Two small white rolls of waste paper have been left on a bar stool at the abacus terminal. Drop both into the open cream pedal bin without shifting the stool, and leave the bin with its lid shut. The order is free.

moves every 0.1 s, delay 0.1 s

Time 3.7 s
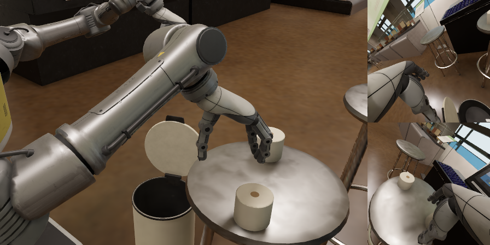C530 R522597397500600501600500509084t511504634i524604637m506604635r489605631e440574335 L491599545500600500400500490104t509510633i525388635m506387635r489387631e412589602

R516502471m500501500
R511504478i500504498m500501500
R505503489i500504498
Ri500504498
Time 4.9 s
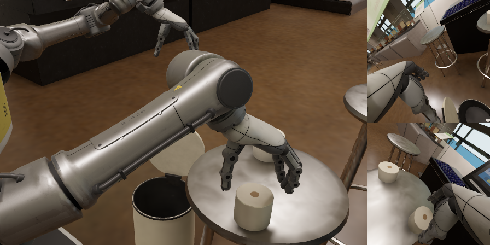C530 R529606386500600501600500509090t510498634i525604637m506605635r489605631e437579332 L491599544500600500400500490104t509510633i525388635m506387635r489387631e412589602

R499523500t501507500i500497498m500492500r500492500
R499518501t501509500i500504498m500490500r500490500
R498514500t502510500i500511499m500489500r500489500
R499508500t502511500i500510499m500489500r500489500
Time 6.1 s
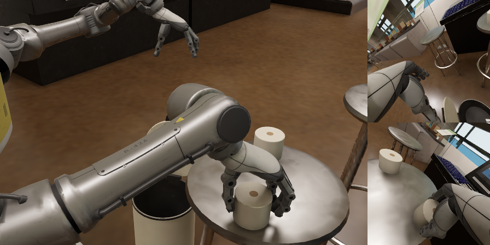C530 R529613385500600501600500509062t513516634i524594639m506593635r489593631e437581331 L491599544500600500400500490104t509510633i525388635m506387635r489387631e412589602

R498470501t501525495i500496499m500480497r500496500
R499480501t500524495i500494499m500478496
Rt500524495r500499500
Rt500525495r500502500
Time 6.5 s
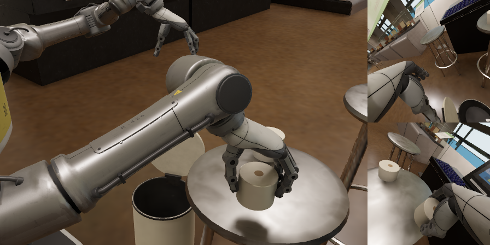C530 R529604386500600501600500509061t513518634i525595637m506595636r489589631e438578332 L490599545500600500400500490104t509510633i525388635m506387635r489387631e412589602

Rt500525495
Rt500525495r500500499
Rt500525495r500497500
R498498500t500525495
R498497500t499525495r500501500
Rt499525495r500502500
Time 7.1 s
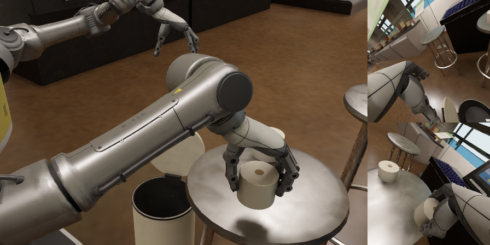C530 R529604386500600501600500509061t513517634i525594637m506595636r489589631e438578332 L491599544500600500400500490104t509510633i525388635m506387635r489387631e412589602

Rt499525495
Rt499525495r500499500
Rt499525495r500497500
R495498507t499525495r500498500
R490496518t499525495r500501500
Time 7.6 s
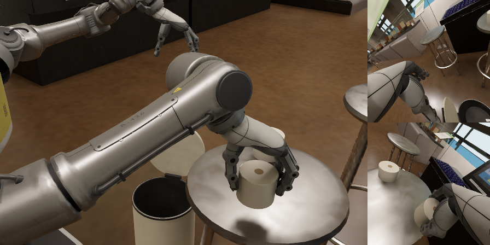C530 R529603386500600501600500509061t513518634i525594637m506595636r489589631e438577332 L491599544500600500400500490104t509510633i525388635m506387635r489387631e412589602

R483493530500499500500t498525495r500502500
R478492541501498501500t498525495r500501500
R475492548501498501500t498525495r500499500
R474493551501498501500t498525495r500498500
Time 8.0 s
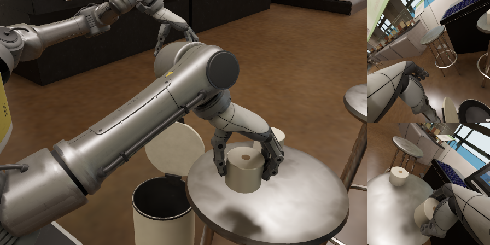C530 R522601399500600502599500510061t513518634i525594637m506595636r489590631e441576335 L491599544500600500400500490104t509510633i525388635m506387635r489387631e412589602

R474496551501497501500t498525495
R474499551501497501500t498525495r500501500
R475501552501497501500t498525494
R475504552501498501500t497525495
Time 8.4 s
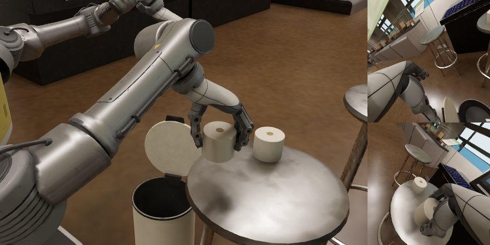C530 R512600421499600502599501514061t513518634i525594637m506595636r489590631e448574344 L491599545500600500400500490104t509510633i525388635m506387635r489387631e412589602

R476508552502498501500t497525495r500499500
R477511551502497501500t497524495e522508532
R478514550501497501500t497525494e522511534
R479517550501497501500t497525494r500501500
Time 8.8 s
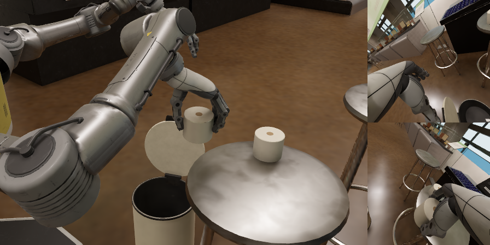C530 R502604442498600504599502517061t513517634i525594637m506595636r489590631e457577356 L491599545500600500400500490104t509510633i525388635m506387635r489387631e412589602

R479521549502497501500t497525495
R480524547502497501500t497525495
R481527545502497501500t497525495r500499500 L499499499
R483531544502497501500t496525495r500498500
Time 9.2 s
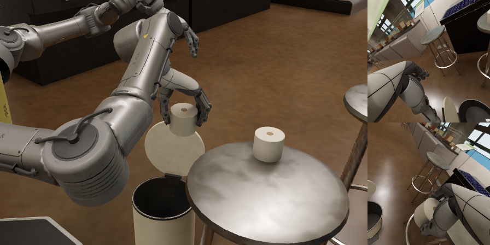C530 R494614463496600506598503521061t513517634i525594637m506595636r489590631e464581371 L491599545500600500400500490104t509510633i525388635m506387635r489387631e412589602

R484534542502497501500t496525494
R486536540t496525494m501479496r500501500
R487539538501498500500t496525494r500502500
R487541536502497500500t496525495r500501500e504530531
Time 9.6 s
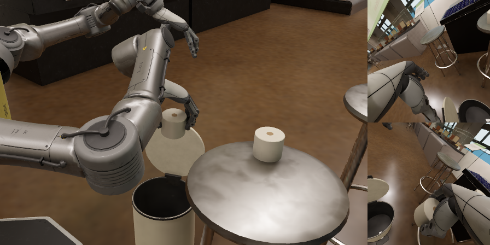C530 R488629481494600507597504524061t513517634i525594637m507595635r489590631e468589386 L491599545500600500400500490104t509510633i525388635m506387635r489387631e412589602

R489543533502497501500t496525495r500499500
R490545531502497501500t496525495r500497500
R491547529t496525495r500498500
R492548528502498500500t496525495r500502500
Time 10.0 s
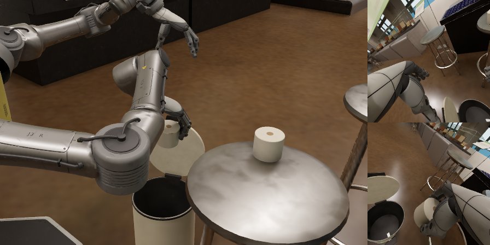C530 R484647495492599508596505529061t513517634i525594637m507594635r489589631e469601397 L491599545500600500400500490104t509510633i525388635m506387635r489387631e412588602

R493549526502498500500t496525495e494534521
R494550524502497500500t496525494e492535519
R495551522502497500500t496525494r500498500e491534518
R496552520502498500500t496525495r500496500e489534518
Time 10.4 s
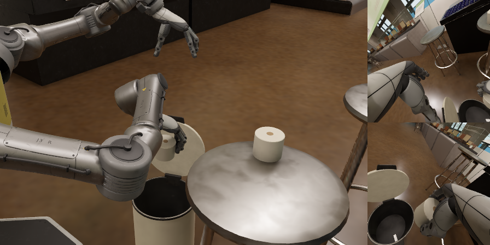C530 R481668506491599510594506532061t513517634i525594637m507594635r489591631e466615406 L491599545500600500400500490104t509510633i525388635m506387635r489387631e412589602

R496552518502498500500t496525495r500498500
R497553517502498500500t496525495r500502500
R498554516502498500500t496525494
R498555515502498500500t495525494
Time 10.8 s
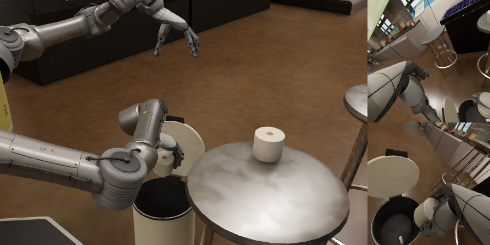C530 R480691515489599511593506535061t513517634i525594637m507594635r489590631e461627414 L491599545500600500400500490104t509510633i525388635m506387635r489387631e412589602

R498554513502498500500t495525495r500499500e482531517
R498554512502498500500t495525495r500497500e480531517
R499552510t495525495r500498500e480527518
R499548508501499500500t495525494r500501500e481523518
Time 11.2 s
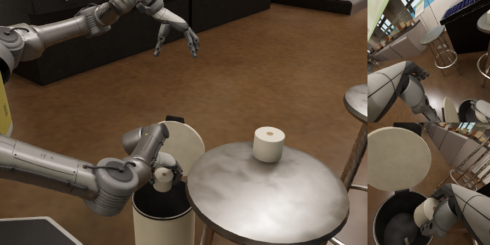C530 R478713521488598512592507539061t513517634i525594637m507594635r489589631e453638422 L491599545500600500400500490104t509510633i525388635m506387635r489387631e412588602

R500540505501499500500t497513498i500498500m500489499
R500531503t500501500i500501500m500499500r500501500
R500519502501499499500t500499500m500501500
R500509499r500501500
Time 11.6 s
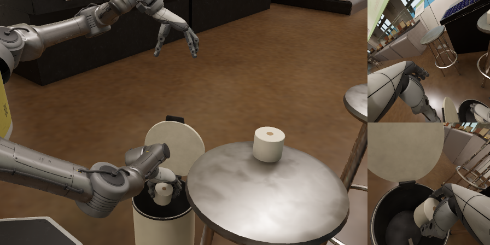C530 R478729524487598513591507540063t513516634i525595637m507595636r489590631e448644427 L491599545500600500400500490104t509510633i525388635m506387635r489387631e412589602

Rt500500499i500501500m500501500
Rt500499500i500502500r500502500
R500498500t499496500i500505500m500504500r500505500
Rt498489500i500507500m500508499r500510500
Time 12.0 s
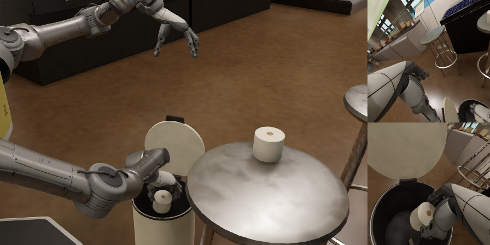C530 R478730524487598513591506540067t513514633i525597637m507597636r488592631e448644427 L491599545500600500400500490104t509510633i525388635m506387635r489387631e412589602

Rt497485500i499509500m499510500r500512500
Rt498487500i499507499m499507500r500509500
Ri500508498m499503500
R500492498m500499500
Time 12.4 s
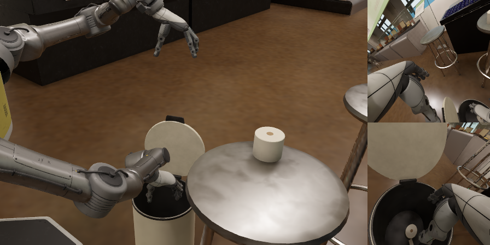C530 R478730524487598513591506540092t510498634i524606637m507607636r488604631e448644427 L491599545500600500400500490104t509510633i525388635m506387635r489387631e412589602

R501480497i500505498m500498500
R503466495499501500500i500502499m500498500
R505455493498501499500i500501499
R506447492i501504499m500499500e518477486
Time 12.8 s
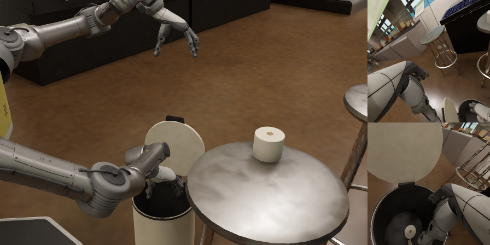C530 R479721523488598513592506540093t510497633i524606637m506605635r488605631e453638423 L491599545500600500400500490104t509510633i525388635m506387635r489387631e412589602

R507444490499501500500i501506498e518476484
R508445487499501500500i500501499e517474485
R509445486498501499500i500501499e517470486
R511445485498501499500i500499499e515470486
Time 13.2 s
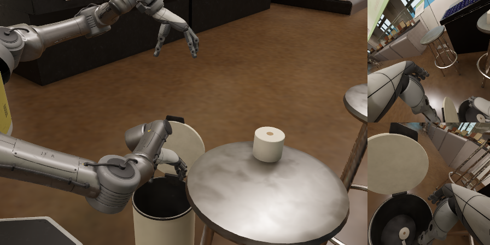C530 R483698518490599512592505538092t510497633i525605637m506605635r488605631e460627416 L491599545500600500400500490104t509510633i525388635m506387635r489387631e412588602

R511446484498501500500i500501498
R513447482498501500500
R514447480498501500500
R515447479499502499500i500501499
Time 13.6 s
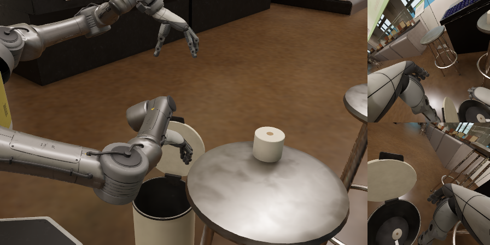C530 R488677512491599510593505536091t510497633i524604636m506605635r488605631e466614409 L491599545500600500400500490104t509510633i525388635m506387635r489387631e412588602

R515448479499502499500e508473483
R516449478
R518451476498501500500
R519452474498501499500
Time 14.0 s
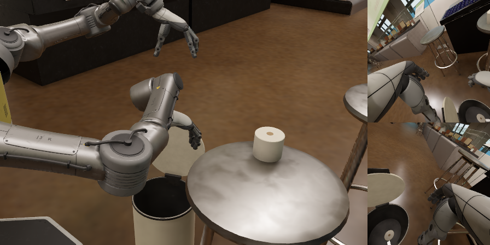C530 R494656503493599509594504534092t510497633i524605635m506605635r488605631e469602401 L491599545500600500400500490104t509510633i525388635m506387635r489387631e412589602

R520453473498501499500
R521454472498502499500
R522455471e500477481
R523457470499501499500e499481480 Le502499500
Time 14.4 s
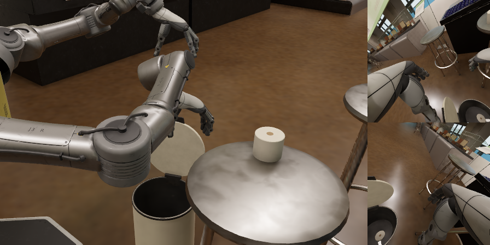C530 R503637492495600506595503532092t510497633i524605635m506605635r488605631e469590392 L491599545500600500400500490104t509510633i525388635m506387635r489387631e412589602

R524458468499501499500
R525459467498502499500
R525463467498502499500
R527464466499502499500
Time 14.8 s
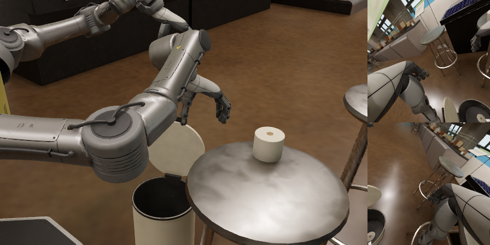C530 R513620479496600505595503530092t510497633i524605635m506605635r488605631e468582384 L490599545500600500400500490104t509510633i525388635m506387635r489387631e412588602

R528467464499502499500
R529469462498502499500
R530472461498502499500
R532476461499502498500
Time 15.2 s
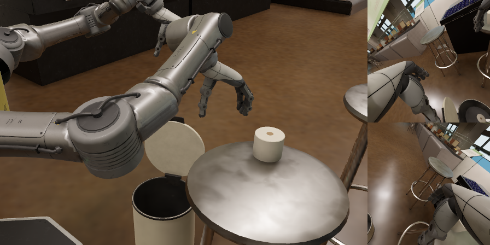C530 R525607464497600503596502528092t510497633i524605635m506605635r488605631e466575378 L491599545500600500400500490104t509510633i525388635m506387635r489387631e412588602

R533479460499502498500
R532484460498502498500
R529488464
R524492470499501498500
